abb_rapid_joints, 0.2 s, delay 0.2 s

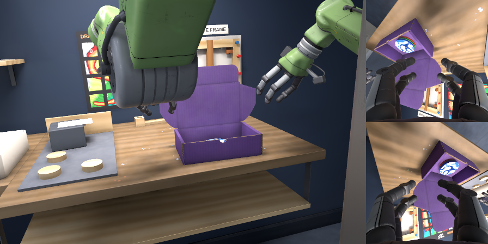R joints 10 -19 53 75 60 -101 -94, 563 -162 166, 47 40 -79, -51 85 13, 44, tips 18 -30 146, 18 30 146, -18 30 146, -18 -30 146. L joints 11 -21 57 72 60 -100 -96, 563 162 167, 47 -41 -78, 52 84 -13, 52, tips 18 36 147, 18 -32 147, -18 -32 147, -18 32 147. Torso joints 807. Base. Camera -193 231 320, 95 -16 -26, -18 -98 -6
T_ROB_R: MoveAbsJ [10.2,-18.8,53.0,75.5,60.2,-101.2,-94.0], vmax, fine, tool0;
T_ROB_R: g_MoveTo 44.2;
T_ROB_R: Set_thumb [18.2,-30.2,146.4];
T_ROB_R: Set_index [18.4,30.1,146.4];
T_ROB_R: Set_middle [-18.4,30.5,146.4];
T_ROB_R: Set_ring [-18.4,-30.4,146.5];
T_ROB_L: MoveAbsJ [10.5,-20.9,57.1,72.1,60.1,-99.6,-96.1], vmax, fine, tool0;
T_ROB_L: g_MoveTo 52.5;
T_ROB_L: Set_thumb [18.4,36.3,146.7];
T_ROB_L: Set_index [18.4,-32.2,146.8];
T_ROB_L: Set_middle [-18.4,-31.5,146.7];
T_ROB_L: Set_ring [-18.4,31.7,146.8];
Set_torso [807.5];
Set_base [0.0,0.0,0.0];

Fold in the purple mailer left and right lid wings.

T_ROB_R: MoveAbsJ [15.8,-9.8,43.1,69.6,72.7,-92.5,-120.5], vmax, fine, tool0;
T_ROB_R: g_MoveTo 44.4;
T_ROB_R: Set_thumb [18.2,-30.8,146.7];
T_ROB_R: Set_index [18.4,29.6,146.7];
T_ROB_R: Set_middle [-18.4,30.8,146.5];
T_ROB_R: Set_ring [-18.4,-29.7,146.8];
T_ROB_L: MoveAbsJ [16.3,-10.6,46.7,65.4,73.6,-92.0,-122.3], vmax, fine, tool0;
T_ROB_L: g_MoveTo 44.9;
T_ROB_L: Set_thumb [18.4,30.2,146.9];
T_ROB_L: Set_index [18.4,-30.3,146.9];
T_ROB_L: Set_middle [-18.4,-30.1,146.8];
T_ROB_L: Set_ring [-18.4,30.2,146.8];
Set_base [0.0,-0.1,0.0];
